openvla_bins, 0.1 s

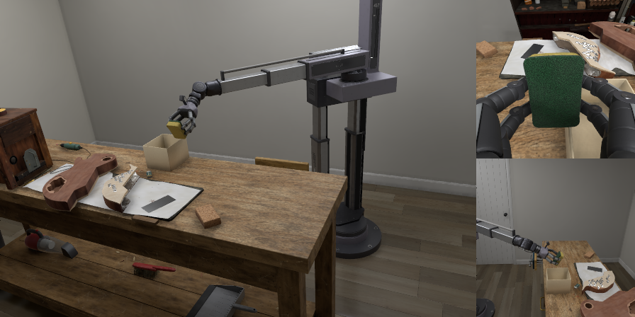R -274 -134 1797, -34 80 -50, -89 -11 44, 54, tips 18 -35 147, 18 34 147, -18 34 147, -18 -34 147. Camera 785, -10 -90 -42

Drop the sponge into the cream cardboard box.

114 128 138 130 128 126 78 128 128 128 128 128 128 128 128 128 128 128 128
